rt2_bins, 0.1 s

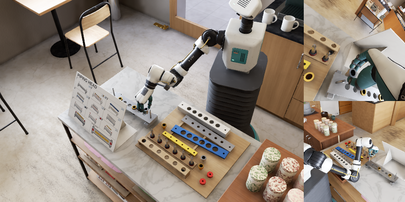R 523 -408 946, -1 -1 -100, 91 -42 -1, 21, tips 15 26 124, 24 63 126, 6 62 126, -10 43 56, -22 42 51. Base. Camera 1489 112 2160, -62 -31 -73, -39 92 -6

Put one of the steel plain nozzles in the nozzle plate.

0 120 114 120 128 128 115 237 128 128 128 128 128 128 128 128 128 128 128 128 128 128 128 128 128 128
